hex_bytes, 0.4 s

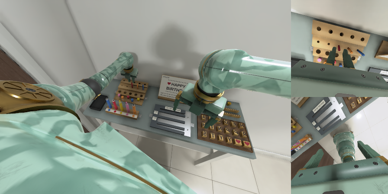R 165 358 195, 0 100 0, 81 0 -59, 110. L -106 575 608, 4 98 17, 97 0 -26, 22. Base. Camera 1488, 0 79 62, 100 0 0

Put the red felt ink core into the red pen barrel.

8008008008008008000007EE802864800800800CC4800800800
